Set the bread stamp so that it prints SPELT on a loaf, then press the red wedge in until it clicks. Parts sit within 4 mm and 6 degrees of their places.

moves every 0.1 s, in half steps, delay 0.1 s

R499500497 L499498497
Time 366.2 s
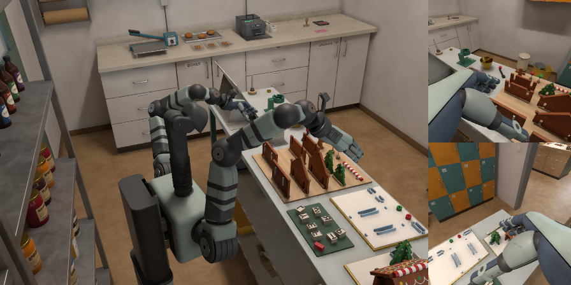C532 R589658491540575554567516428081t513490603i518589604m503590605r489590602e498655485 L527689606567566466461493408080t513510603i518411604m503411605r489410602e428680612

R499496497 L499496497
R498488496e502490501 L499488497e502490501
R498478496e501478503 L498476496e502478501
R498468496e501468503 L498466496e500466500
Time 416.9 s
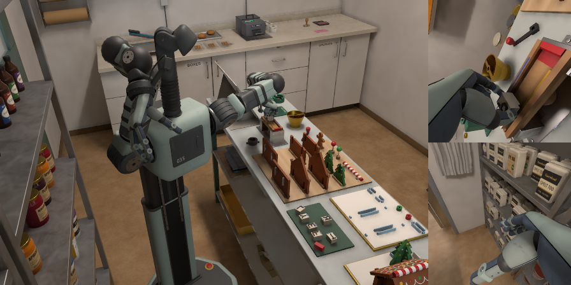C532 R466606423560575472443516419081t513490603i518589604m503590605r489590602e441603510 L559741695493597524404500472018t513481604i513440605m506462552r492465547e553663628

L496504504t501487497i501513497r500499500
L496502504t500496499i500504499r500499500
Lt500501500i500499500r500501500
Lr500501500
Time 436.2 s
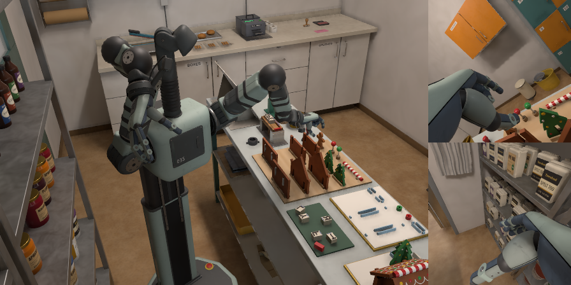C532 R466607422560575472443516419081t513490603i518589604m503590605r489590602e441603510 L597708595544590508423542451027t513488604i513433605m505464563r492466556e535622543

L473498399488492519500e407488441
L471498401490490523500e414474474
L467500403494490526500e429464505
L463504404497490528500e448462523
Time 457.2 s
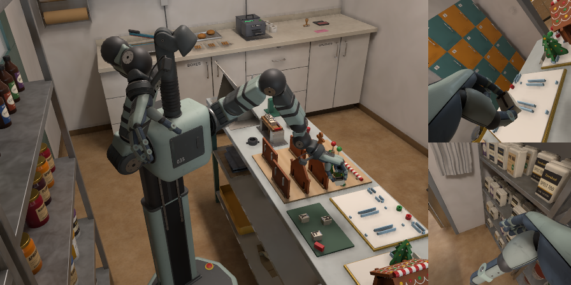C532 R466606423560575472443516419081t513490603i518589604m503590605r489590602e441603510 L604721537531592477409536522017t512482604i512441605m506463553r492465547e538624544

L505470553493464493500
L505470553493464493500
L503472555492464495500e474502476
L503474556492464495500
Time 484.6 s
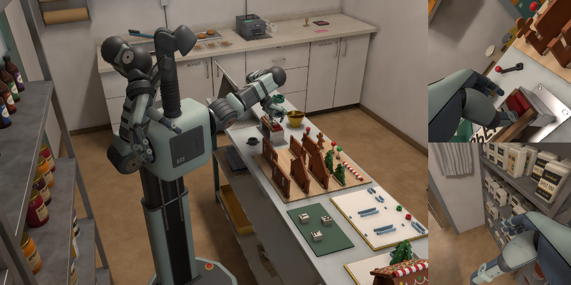C532 R466606423560575472443516419081t513490603i518589604m503590605r489590602e441604509 L565736674501600499404500472015t513480605i513442606m505463562r492466555e554654624

Lt501493498i501508498m500500499r500500499
Lt500499500i500503500m501500500r500500501
L496496500t500497500
L494496499502500500500t499498501m500500501r500500501
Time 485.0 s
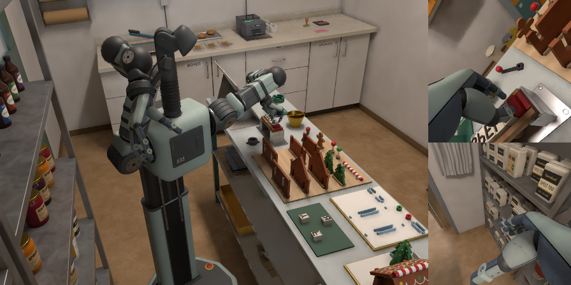C532 R466606423560575472443516419081t513490603i518589604m503590605r489590602e441604509 L565736674501600499404500472006t513475604i513448605m505463562r492466555e554654624

L496496502t500495499i500505499
Lt500499500i500500499
Li500499500
hold
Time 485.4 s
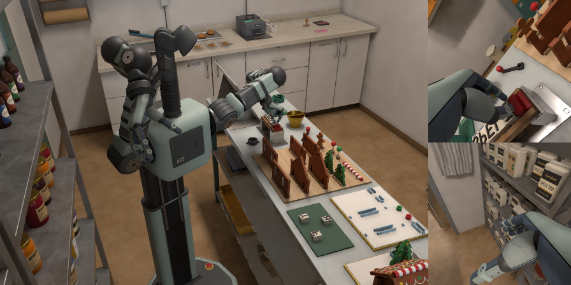C532 R466606423560575472443516419081t513490603i518589604m503590605r489590602e441604509 L565735675500600500404500472003t513472604i513451605m505463562r492466556e554653624

hold
L496510500
L496520500
L498520500
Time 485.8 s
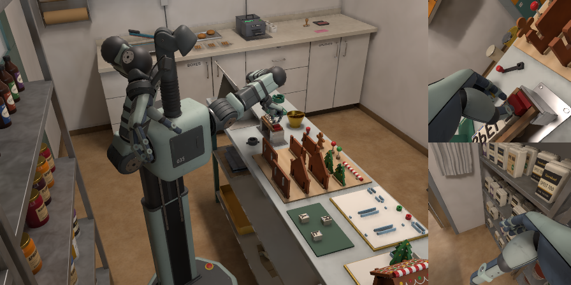C532 R466606423560575472443516419081t513490603i518589604m503590605r489590602e441604509 L565736675500600500404500472005t513473604i513448605m505463563r492466556e554654624

L500516500
L498516500t500499500
L496520500
L498526502
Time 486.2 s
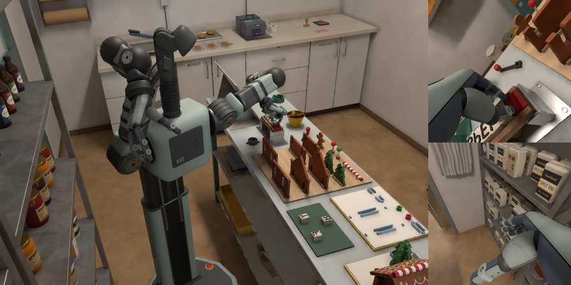C532 R465606422561575472443516419081t513490603i518589604m503590605r489590602e441603509 L565739675501600501404501472006t512474604i513449605m505463563r492466556e554655625

L498532502
L498536502t501498500
L496538502e504526504
L496540504t501495499e504528504
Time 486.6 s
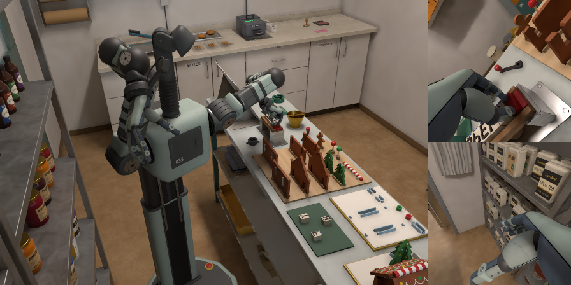C532 R465607422561575473443517419081t513490603i518589604m503590605r489590602e441603510 L565739675502600502404503472006t512475605i513450604m505463563r492466556e554657625

L495540506t502490498i501505499m500501498r500500499e499524508
Lt502483495i502511496m500500497r500500497e497520510
L495540508t502481494i502514495
L493540509m500500497
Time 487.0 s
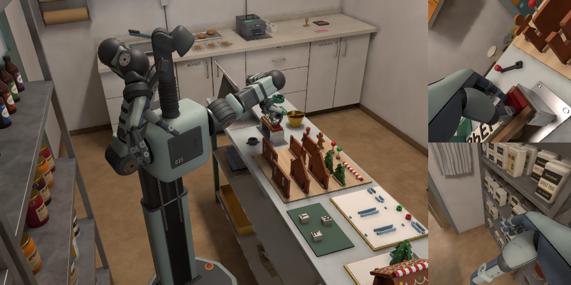C532 R465607421561575473443517419081t513490603i518589604m503590605r489590602e441603510 L565739675502600501404503472006t512475605i513450604m505463561r492466554e554659625

Lt502482494m500500497r500500498
Li500503499r500500498
L507532509t500488496m500500497r500500498
L507524507r500500498
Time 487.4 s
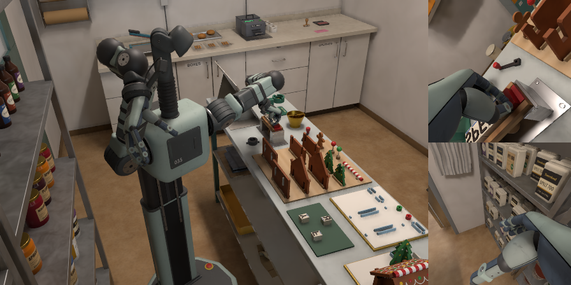C532 R464607421561574473443517419081t513490603i518589604m503590605r489590602e441604510 L563740675500600501404501472000t514468603i515460601m505463557r492466552e554659625

L508512503t500490497i500501500m500500498r500500498
L510502501t499494498i499497501m500500498r500500498
L508492499t499496499i499495502m500500498r500499498
L506480497t499497499i499494502
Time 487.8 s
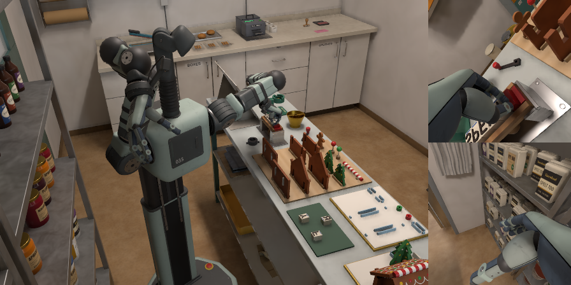C532 R466606423561575472443516419081t513490603i518589604m503590605r489590602e441604510 L564740675500600500404499472000t514471604i515459602m505463555r492466549e555658624

L502472498t499503501i498490503m500501505r500500506
L498478498r500500506
L496490498500500500500i499495502
Lt500501501r500500503
